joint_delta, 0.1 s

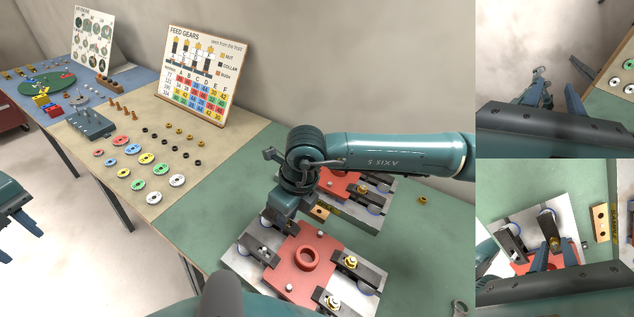R joints 78 40 -94 113 -103 83 -147, 393 -130 948, 0 0 -100, 67 -75 0, 25. L joints 78 88 -80 129 -92 88 -80, 319 355 1032, 0 0 -100, 86 -52 0, 41. Torso joints 475. Base. Camera 112 -5 1407, 72 -4 -69, -5 -100 0

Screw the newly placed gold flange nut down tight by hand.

R500501499504494499504482 B500500500
